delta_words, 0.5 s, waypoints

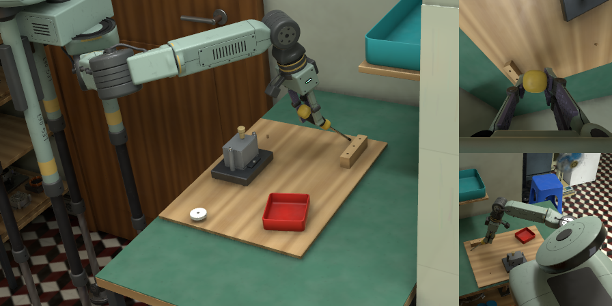R 93 877 1569, 24 96 14, -54 0 84, 31. Base. Camera 1008, -6 52 85, 99 11 0

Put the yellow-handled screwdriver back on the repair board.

R left 28 down 58 near 17 tipnear 6 tipleft 9 close 31 B500500500
